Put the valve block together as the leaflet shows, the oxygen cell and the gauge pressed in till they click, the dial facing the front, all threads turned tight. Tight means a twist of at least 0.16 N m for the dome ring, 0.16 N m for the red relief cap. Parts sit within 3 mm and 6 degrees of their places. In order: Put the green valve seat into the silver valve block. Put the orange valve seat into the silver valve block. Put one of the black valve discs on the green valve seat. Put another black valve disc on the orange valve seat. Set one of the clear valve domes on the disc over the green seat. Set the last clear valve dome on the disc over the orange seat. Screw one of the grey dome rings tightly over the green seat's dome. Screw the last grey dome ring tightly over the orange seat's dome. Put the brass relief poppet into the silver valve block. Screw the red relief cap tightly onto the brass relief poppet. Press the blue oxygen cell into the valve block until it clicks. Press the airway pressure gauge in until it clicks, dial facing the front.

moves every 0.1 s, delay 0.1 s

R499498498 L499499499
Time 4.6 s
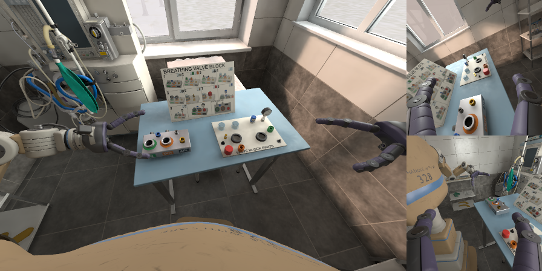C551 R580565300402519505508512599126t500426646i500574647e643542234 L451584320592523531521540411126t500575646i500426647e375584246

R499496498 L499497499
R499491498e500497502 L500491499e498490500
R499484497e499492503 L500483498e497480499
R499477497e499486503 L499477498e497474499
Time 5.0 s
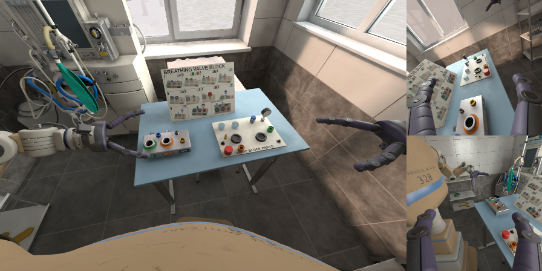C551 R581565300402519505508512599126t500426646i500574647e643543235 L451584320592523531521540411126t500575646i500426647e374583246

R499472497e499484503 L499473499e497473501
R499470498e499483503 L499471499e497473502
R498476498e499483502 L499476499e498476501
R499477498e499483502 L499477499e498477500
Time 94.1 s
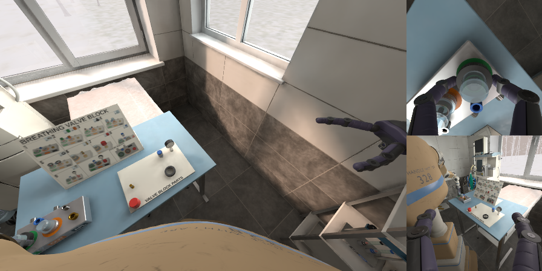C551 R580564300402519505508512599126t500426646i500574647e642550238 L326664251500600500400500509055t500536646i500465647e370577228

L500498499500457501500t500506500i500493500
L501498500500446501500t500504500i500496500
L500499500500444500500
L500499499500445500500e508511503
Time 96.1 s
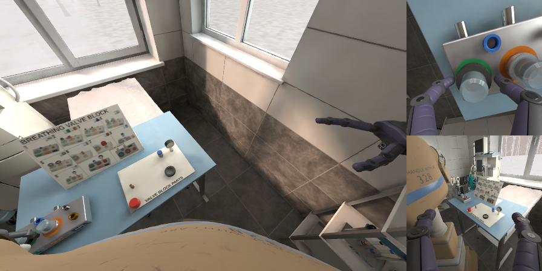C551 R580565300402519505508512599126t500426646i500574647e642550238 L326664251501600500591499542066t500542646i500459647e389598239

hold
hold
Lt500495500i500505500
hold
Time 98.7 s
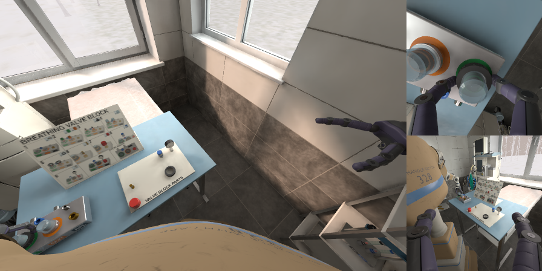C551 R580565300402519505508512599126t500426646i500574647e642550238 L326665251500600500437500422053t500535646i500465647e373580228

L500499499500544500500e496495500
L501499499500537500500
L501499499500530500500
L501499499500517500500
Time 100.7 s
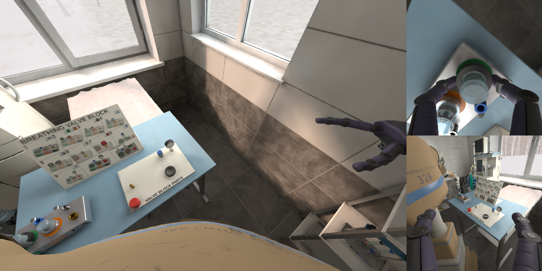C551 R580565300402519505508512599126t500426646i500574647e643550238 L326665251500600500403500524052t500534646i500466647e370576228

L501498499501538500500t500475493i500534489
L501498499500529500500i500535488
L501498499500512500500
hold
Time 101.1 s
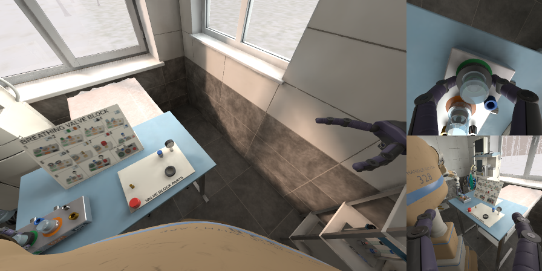C551 R580565300402519505508512599126t500426646i500574647e643550238 L326665251500600500417500556051t500534646i500466647e369574228

L501498499500501500500
hold
Lt500481495i500527492
L501498499500502500500t500494499i500509499
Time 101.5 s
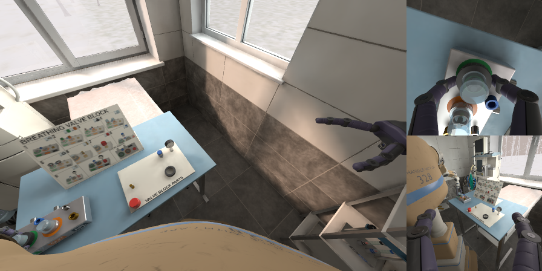C551 R580565300402519505508512599126t500426646i500574647e643550238 L326665251500600500417500556051t500534646i500466647e368574228

Lt500501500i500499500
L501498499500502500500t500503500i500497500
L501497499500500500500t500504500i500495500
L500493499500489500500t500509500i500491500e502503498
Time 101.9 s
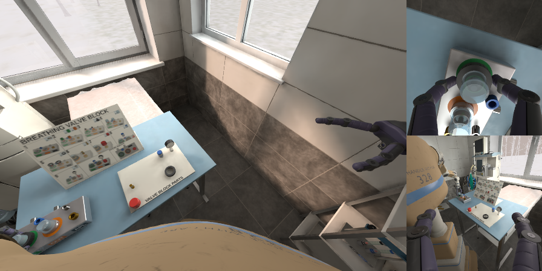C551 R580565300402519505508512599126t500426646i500574647e642550238 L326665251500600500418500557058t500537646i500463647e368573228

L500489499500474500500t500507500i500493500e503504496
L500485499500461500500t500504500i500496500e504504496
L500481499500454500500
L495474508501466503500
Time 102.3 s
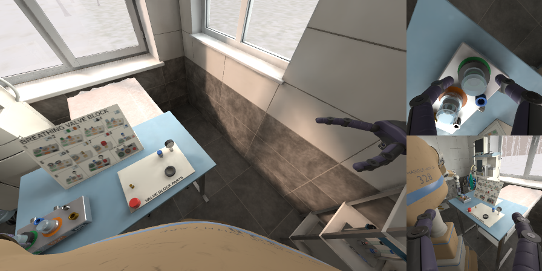C551 R580565300402519505508512599126t500426646i500574647e642550238 L326659251500600500401500510071t500544646i500457647e370575226

L488470518502481506500e493487498
L480475532506487509500e492487503
L474482544510484511500
L470485551515476510500
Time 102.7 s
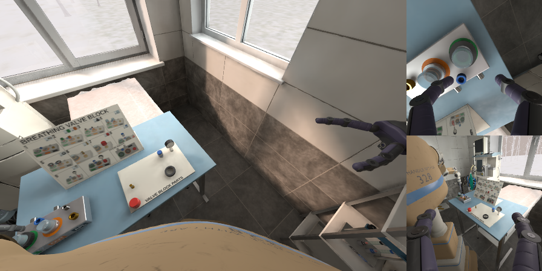C551 R580565300402519505508512599126t500426646i500574647e642550238 L317649265487599507402488483071t500544646i500457647e367572228

L471487548518468507500
L477486539520457502500
L486486527519450497500
L496490519516447493500
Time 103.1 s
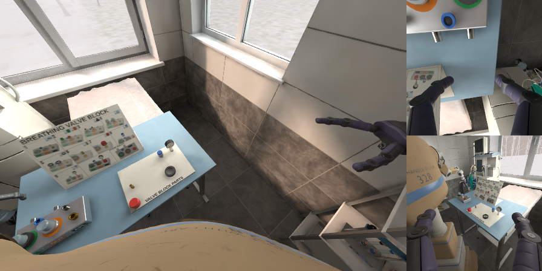C551 R580565300402519505508512599126t500426646i500574647e642550238 L307643281475595520429496430071t500544646i500457647e368575235

L505494516514445491500e513520518
L515500516512445489500e518525522
L524507517511446487500
L534513521508446486500
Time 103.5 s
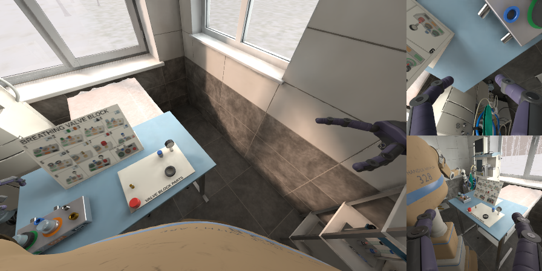C551 R580565300402519505508512599126t500426646i500574647e642550238 L313644289475595517503518402071t500544646i500457647e375584244

L542516525505449487500
L550518528503455488500
L553518528502462490500
L556516526501468492500
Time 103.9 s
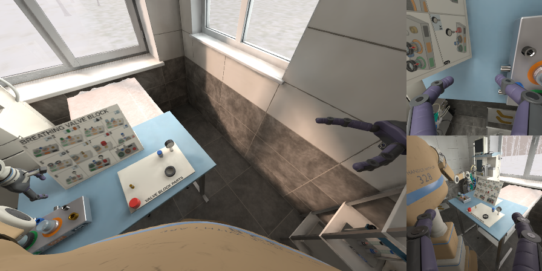C551 R580565300402519505508512599126t500426646i500574647e642550238 L332652300484598508566516427071t500544646i500457647e389595256

L557513523501475493500
L560510519501480494500
L560508516501485495500
L562506514501489495500
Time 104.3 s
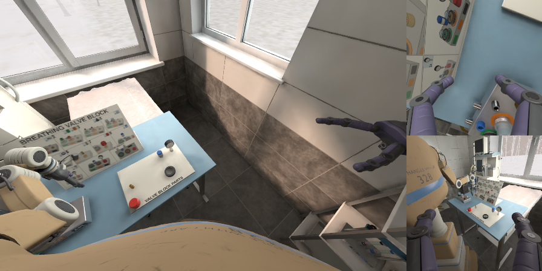C551 R580565300402519505507512599126t500426646i500574647e642550238 L357657309491599505587511451071t500544646i500457647e407603260

L562504511501491496500
L563503511501492497500
L563503511501492497500
L562503510500492496500
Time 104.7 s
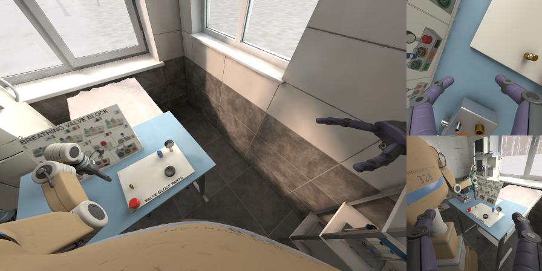C551 R580565300402519505507512599126t500426646i500574647e642550238 L384658315494600506593507463071t500544646i500457647e423607258

L561503510499492496500
L562503511499492497500
L560503511499492497500
L561504511499492497500
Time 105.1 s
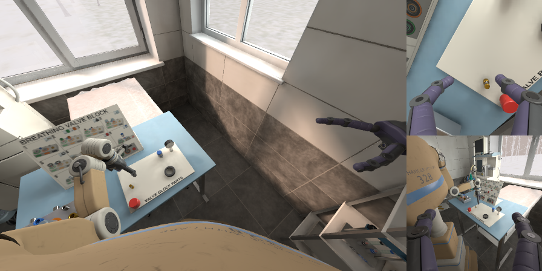C551 R580565300402519505507512599126t500426646i500574647e642550238 L411660320498600504597503474071t500544646i500457647e431608255

L561503511499492498500
L561503511499493498500
L559504511499493498500
L557509510499492499500
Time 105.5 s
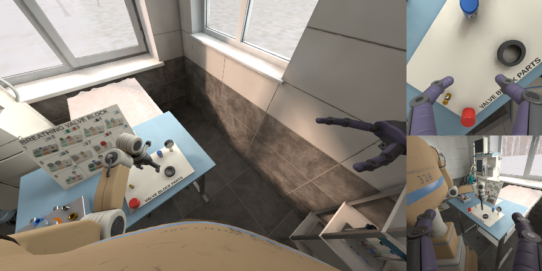C551 R580565300402519505507512599126t500426646i500574647e642550238 L437662325499600502599501485071t500544646i500457647e434608258

L550513509499493499500
L532517506499496499500
L515518503500498499500
L504512500
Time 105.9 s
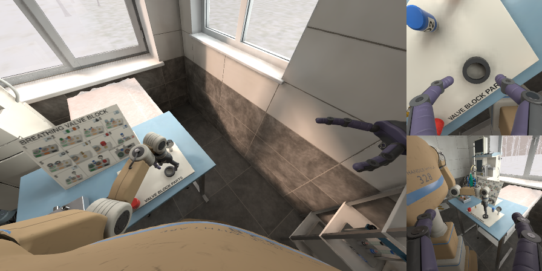C551 R580565300402519505507512599126t500426646i500574647e641550237 L453669328499600500600501492071t500544646i500457647e435606263

hold
hold
hold
hold
hold
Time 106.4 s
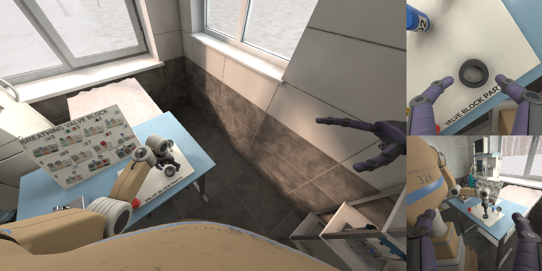C551 R580565300402519505507512599126t500426646i500574647e641550238 L453670328500600500600500493071t500544646i500457647e435606263

L498499499
hold
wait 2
L498505499
L498512499
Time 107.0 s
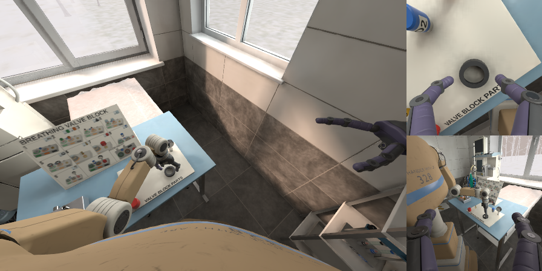C551 R580565300402519505507512599126t500426646i500574647e641550238 L453671328500600500600500493071t500544646i500457647e435606263

L499513499e496497508
L499510499
L498505499
hold
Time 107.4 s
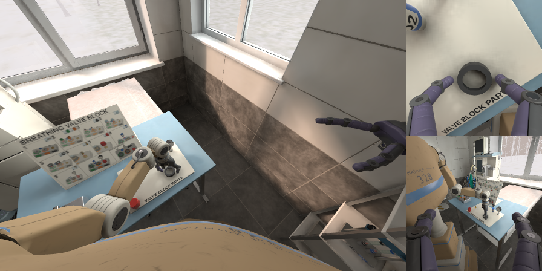C551 R580565300402519505507512599126t500426646i500574647e641550237 L453676328500600500600500493071t500544646i500457647e433605265

hold
hold
Lt500495500i500505500
hold
Lt500495500i500505500
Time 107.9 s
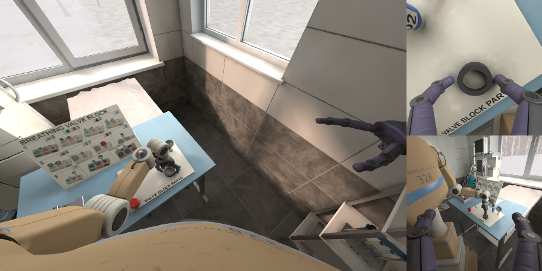C551 R580565300402519505507512599126t500426646i500574647e641550238 L453676328500600500600500493064t500540646i500460647e433605265

Lt500495500i500505500
Lt500495500i500505500
Lt500495500i500505500
Lt500499500i500501500
Lt500495499i500509498
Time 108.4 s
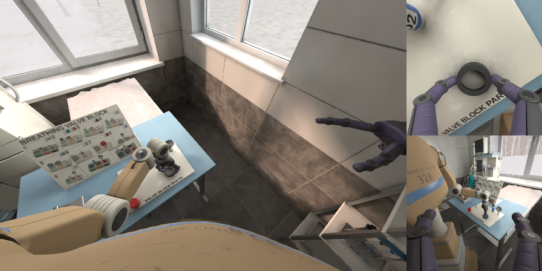C551 R580565300402519505507512599126t500426646i500574647e641550238 L453676328500600500600500493056t500536646i500463647e433605265

Lt500489498i500517496
Lt500485497i500522495
L499496499
L499492499t500485496i500522495
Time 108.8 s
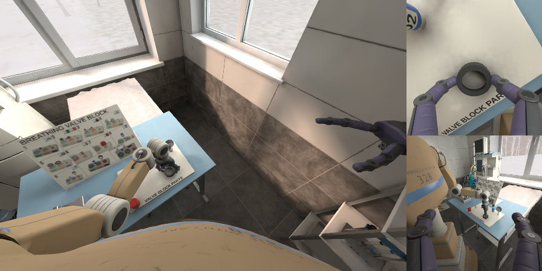C551 R580565300402519505507512599126t500426646i500574647e641550237 L453676328500600500600500493052t500535646i500466646e433605265

L494484497500493500500
L482475493501482499500t500485497
L468474487503467499500
L454479481504453498500
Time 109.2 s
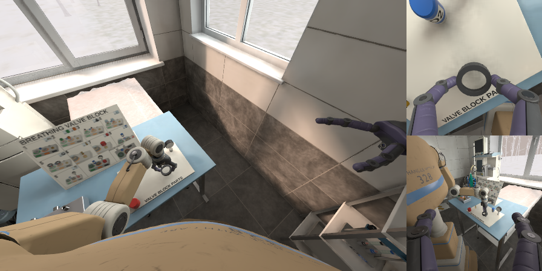C551 R580565300402519505507512599126t500426646i500574647e641550237 L446667326501600502598499518052t500534646i500466646e434608257

L447484479504445498500
L443487478504442497500
L444489477503443497500
L442489475503443497500
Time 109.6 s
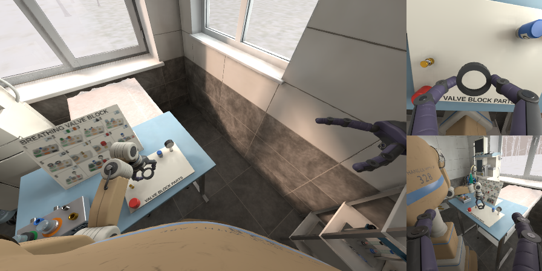C551 R580565300402519505507512599126t500426646i500574647e642550238 L423662317501600509555492583052t500534646i500466646e431610245

L441489473503447498500e493501481
L441489470502454499500e494501485
L443490467500462499500e493500489
L443489464498469500500e490500493
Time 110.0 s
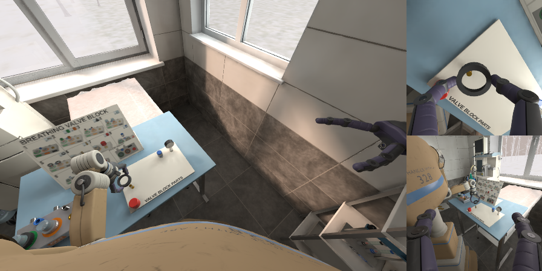C551 R580565300402519505507512599126t500426646i500574647e642550238 L399657305497599511490488599052t500534646i500466646e430610238

L445490463497475500500
L445490462497479500500
L445490461496481499500
L446490461496482499500
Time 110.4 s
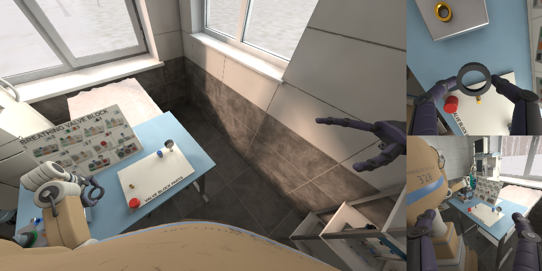C551 R580565300402519505507512599126t500426646i500574647e642550238 L377653289496600506459493591052t500534646i500466646e425610238

L445489461497481499500
L445489461497481498500
L448492462497482498500
L450495464498483498500
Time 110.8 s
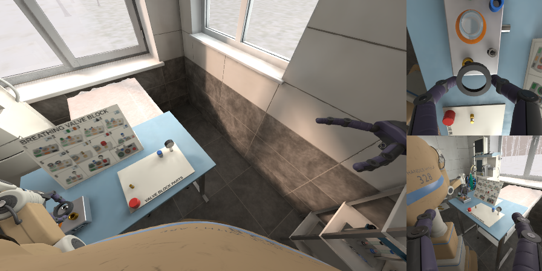C551 R580565300402519505508512599126t500426646i500574647e642550238 L356649273498600502436497577052t500534646i500466646e413608240

L458499470498486498500
L473506480498491499500
L485509488499495500500
L494505495
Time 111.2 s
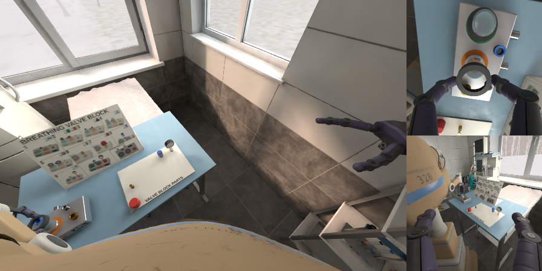C551 R580565300402519505508512599126t500426646i500574647e642550238 L343651263501600500425500566052t500534646i500466646e405606241

hold
hold
hold
hold
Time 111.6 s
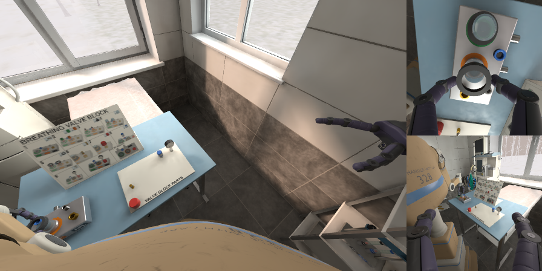C551 R580565300402519505507512599126t500426646i500574647e642550238 L343651263500600500425500566052t500534646i500466646e404606241

hold
L499501499
L499503499
L499504499
L500505499
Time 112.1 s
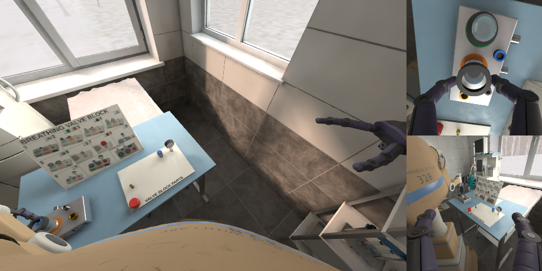C551 R580565300402519505508512599126t500426646i500574647e642550238 L342653263500600500425500566052t500534646i500466646e405606242

L500505499
L500504499
L499504499
L500505499
